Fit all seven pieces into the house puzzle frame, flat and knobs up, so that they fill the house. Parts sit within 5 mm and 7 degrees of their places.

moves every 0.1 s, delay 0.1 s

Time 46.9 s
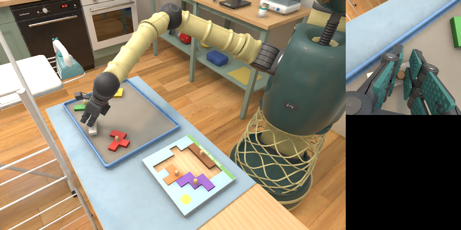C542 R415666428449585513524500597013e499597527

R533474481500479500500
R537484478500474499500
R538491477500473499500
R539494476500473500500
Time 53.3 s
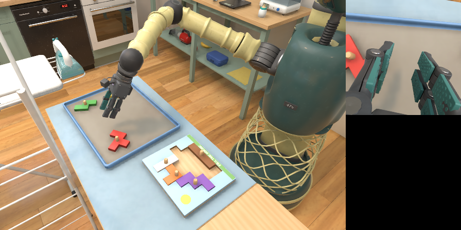C542 R434657433452585479462501593040e502604559

R460500535501526501500
R459500535501527501500
R459501535501527501500
R460503535501525501500e496502487
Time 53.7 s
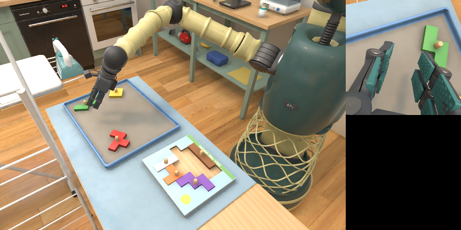C542 R416657450448586500501501600040e501603556

R463505532500521500500
R468507528500516500500
R479509518501509501500
R490509509501504501500
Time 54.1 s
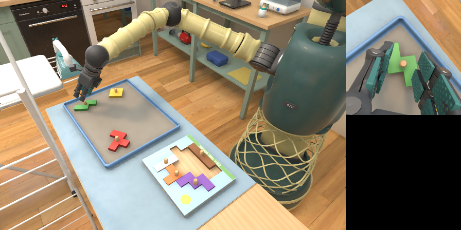C542 R400660464451586516533501595040e500604552

R497505503
hold
R501500499
hold
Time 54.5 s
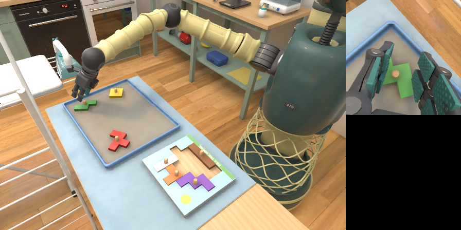C542 R397663467452586518536500593040e499605551

hold
hold
R500504498500500500488
R500510496
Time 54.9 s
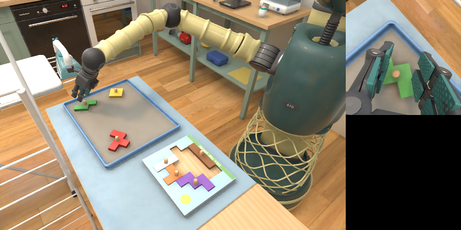C542 R397663467451585518536500593040e499605551

R500514497
R501513499
R501510500
R501507499
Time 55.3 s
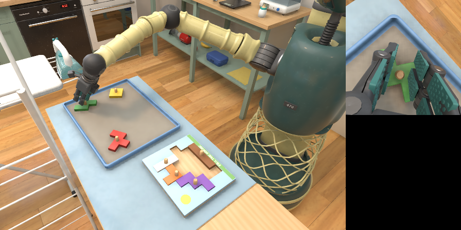C542 R397669466451585518536500593028e498607550

R501504499
hold
hold
R500499500500500500472
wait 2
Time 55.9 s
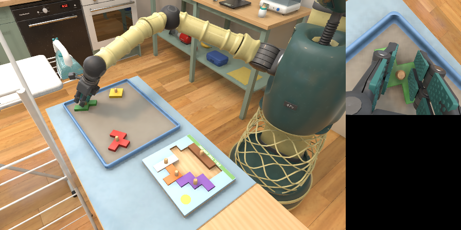C542 R397671466452586518536500593028e498607550

hold
hold
hold
hold
hold
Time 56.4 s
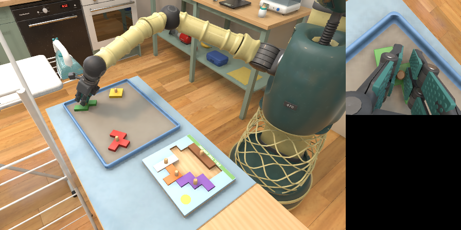C542 R397670466452586518536500593013e498607550

hold
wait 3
R501489500
R504477498500499501500
R515468491500495500500
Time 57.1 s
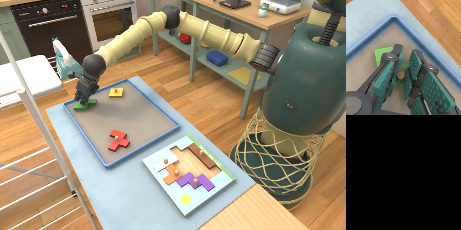C542 R397668466451585518536500593013e498607550

R528467482501489500500
R538474475501483500500
R544483472500478500500
R546490471500475499500
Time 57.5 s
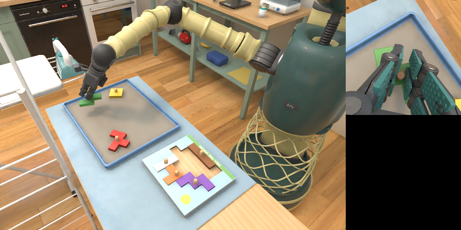C542 R410656457448585509516500599013e501602554

R546494471500474499500
R547497470500474499500
R548499470500475499500
R548500470500475499500
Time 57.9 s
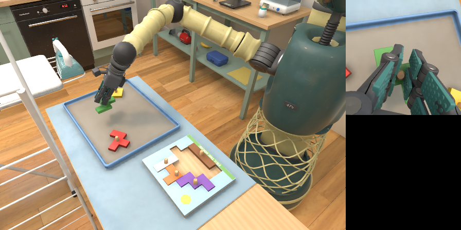C542 R430653444449585489478499597013e503603562

R547500470500474499500e500507507
R547500470499474499500
R548500470499474499500
R548500470500474499500
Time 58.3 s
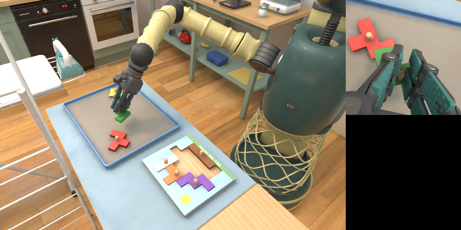C542 R451654430457585470442499582013e503605564

R548500470500474499500
R548501470500474499500
R548501470500474499500
R548501470500474499500
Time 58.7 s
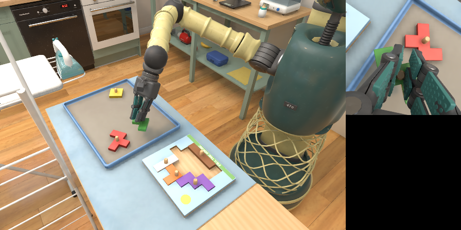C542 R474654415474586456413499550013e502603560

R548501470499474499500
R548502471499474499500e494502481
R548503471500474499500
R548507471500474499500
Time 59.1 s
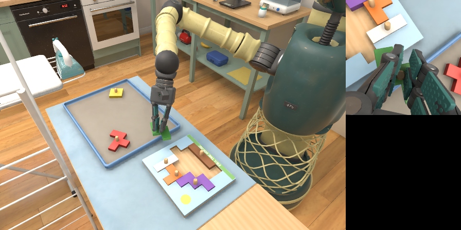C542 R492654404490586450402499518013e501603555

R546510471500476499500
R540515475500482499500
R532520480499489499500
R518521489499495499500
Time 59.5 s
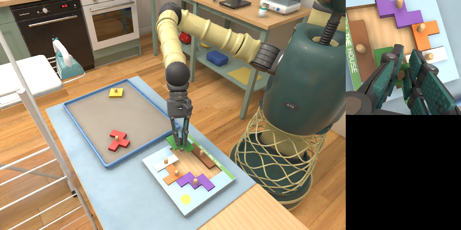C542 R511660392506586450401500487013e499602542

R506518497
R501510500
hold
hold
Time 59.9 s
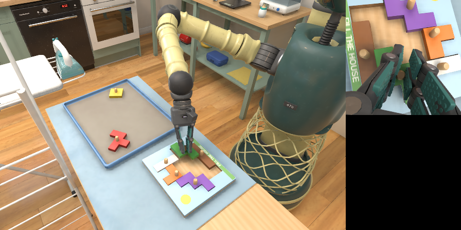C542 R514666391509586449401500484013e498603539

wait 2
R500500500
R499500500
R498502500
R499503500
R500504500
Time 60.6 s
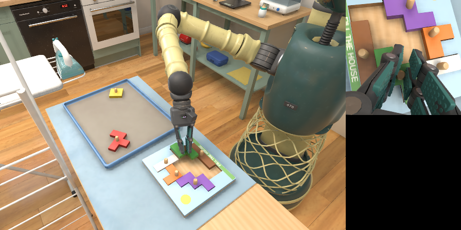C542 R513666391509586449401500484013e497604539

R501504500
R501504500
R501504500
R500504501
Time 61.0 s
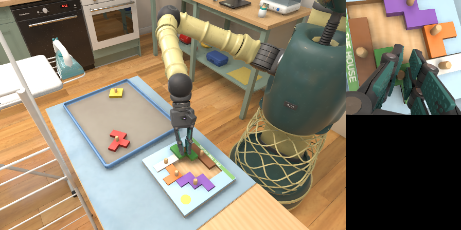C542 R513668391509586449401500484013e497604539

R500503502
R500503502
R500503501
hold
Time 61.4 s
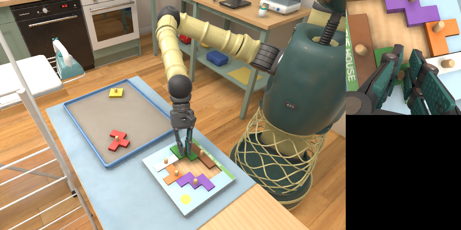C542 R513670391509586449401501484013e497605539

hold
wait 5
R500500500500500500513
hold
hold
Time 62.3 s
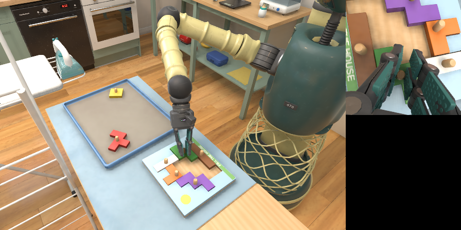C542 R513670391509586449401501484020e497605540

hold
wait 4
R501500499
hold
hold
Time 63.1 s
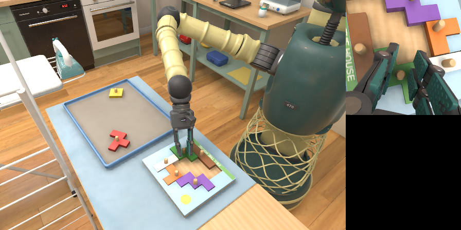C542 R513670391508586449401500484026e497605540

R500490500
R497479503500501500513
R486474515500505500500
R475476528501510500500
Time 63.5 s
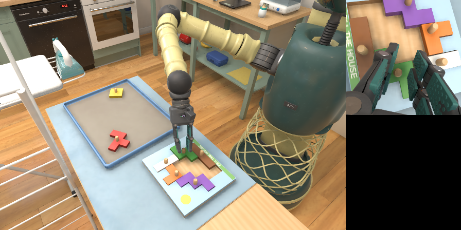C542 R512664393508586449401500486030e498604541

R468482536500515500500
R466489538500517500500
R465494539501518500500
R465497540501519500500
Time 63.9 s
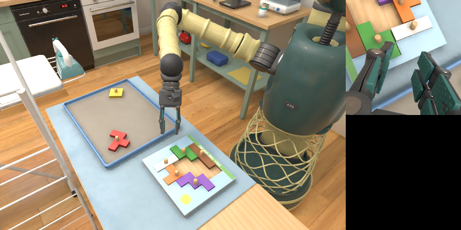C542 R495657411494586449401501512039e501607561

R465499540501519501500
R465499540501519501500
R465499539501519500500
R464500540501519500500
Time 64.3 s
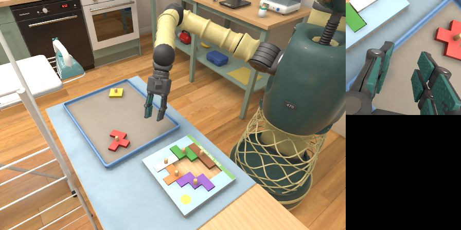C542 R482657427482586452407501536039e504612572

R464500540501519501500
R465501540501520501500
R465500540501520500500
R464500540501519500500
